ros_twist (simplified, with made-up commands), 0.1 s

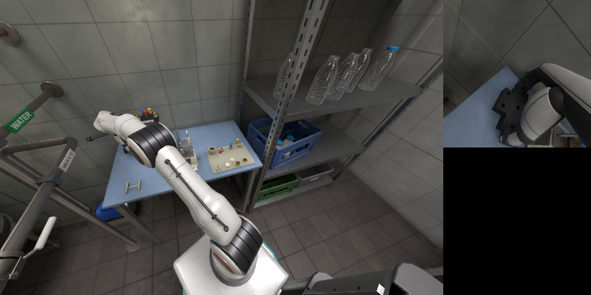R 868 102 825, -2 -9 -100, 98 -21 0, 110, tips 21 2 177, 34 133 178, 9 134 178, -14 57 86, -30 57 78. Base. Camera 5 104 1461, 54 -46 -70, -65 -76 0

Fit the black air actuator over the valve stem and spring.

twist: {linear: {x: 0.000, y: 0.000, z: 0.000}, angular: {x: 0.00, y: 0.00, z: 0.00}}
gripper: {position: 0.096}
thumb: {thumb_x: 0.000, thumb_y: 0.000, thumb_z: 0.000}
index: {index_x: 0.000, index_y: 0.000, index_z: 0.000}
middle: {middle_x: 0.000, middle_y: 0.000, middle_z: 0.000}
ring: {ring_x: 0.001, ring_y: -0.001, ring_z: -0.013}
little: {little_x: 0.000, little_y: 0.002, little_z: -0.011}
cmd_vel: {linear: {x: 0.000, y: 0.000}, angular: {z: 0.00}}
